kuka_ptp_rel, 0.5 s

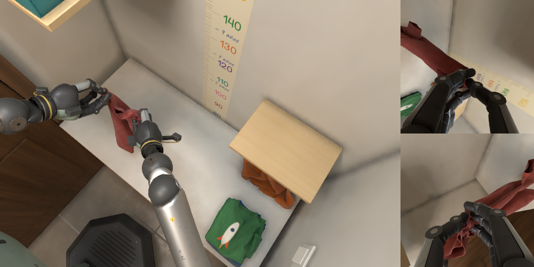R joints 98 49 -82 110 -40 0 -61, 633 -20 433, 50 73 -47, -51 -19 -84, 0, tips 0 -6 142, 23 3 144, 0 12 147, -23 5 145. L joints 149 27 -111 114 -64 -1 1, 599 70 540, 78 -12 -62, 63 10 77, 0, tips 0 5 145, 23 6 143, 0 -12 150, -23 5 143. Torso joints 746. Base. Camera 450 -357 1176, 30 19 -94, 55 -83 1

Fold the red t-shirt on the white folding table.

R: PTP_REL {A1 -0.55, A2 0.42, A3 -0.14, A4 0.61, A5 0.41, A6 -0.41, A7 -0.27}
R: GRIP(13.9)
R: SET_thumb({thumb_x 0.0, thumb_y -15.4, thumb_z 4.8})
R: SET_index({index_x 0.0, index_y 11.2, index_z 2.2})
R: SET_middle({middle_x 0.0, middle_y 10.0, middle_z 2.6})
R: SET_ring({ring_x 0.0, ring_y 9.6, ring_z 2.4})
L: PTP_REL {A1 0.48, A2 0.47, A3 -0.06, A4 -0.08, A5 -0.33, A6 0.34, A7 -1.34}
